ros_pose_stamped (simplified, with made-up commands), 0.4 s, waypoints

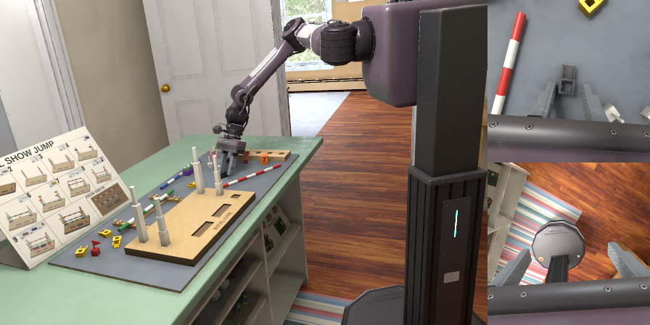R 420 -136 1099, 0 0 -100, 0 -100 0, 110. L 332 565 845, -24 33 -91, 81 59 0, 37. Base. Camera -1061 644 1379, 93 -10 -34, -15 -98 -11
right_pose: {position: {x: 0.4200, y: -0.1359, z: 1.0995}, orientation: {x: -1.000, y: 0.000, z: -0.001, w: 0.000}}
right_gripper: {position: 0.1100}
left_pose: {position: {x: 0.3322, y: 0.5654, z: 0.8447}, orientation: {x: -0.444, y: -0.871, z: -0.095, w: 0.187}}
left_gripper: {position: 0.0368}
base: {forward: 0.0000, left: 0.0000, turn_left: 0.000}

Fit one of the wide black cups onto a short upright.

right_pose: {position: {x: 0.4203, y: -0.1363, z: 1.0991}, orientation: {x: -1.000, y: 0.000, z: 0.000, w: -0.001}}
left_pose: {position: {x: 0.3322, y: 0.5653, z: 0.8446}, orientation: {x: -0.444, y: -0.871, z: -0.095, w: 0.187}}
left_gripper: {position: 0.0157}
base: {forward: 0.0003, left: -0.0004, turn_left: 0.000}
